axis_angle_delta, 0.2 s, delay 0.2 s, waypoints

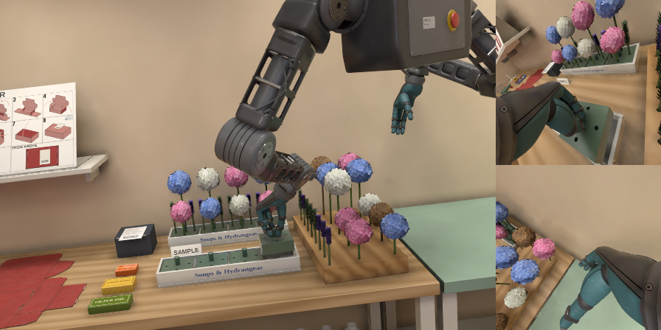R 250 -395 340, -25 49 -84, 77 -43 -48, 96, tips 15 -12 123, 21 106 124, 4 106 125, -13 107 122. L 366 127 108, 0 0 -100, -98 -18 0, 4, tips 15 -36 125, 24 -55 125, 6 -55 125, -10 -43 56. Base. Camera -635 1067 617, 74 -64 -21, -67 -74 -11

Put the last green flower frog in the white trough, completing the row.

right position: 0.1 0.1 -0.1
left position: -0.3 -0.1 -1.4; rotation: -0.09 -0.43 -0.90 3.0; gripper: 0.0; thumb: 0.2 -1.7 -0.6; index: -0.2 0.9 -0.3; middle: 0.0 0.9 -0.5; ring: 0.0 0.0 0.0
base: 0.0 0.0 0.0
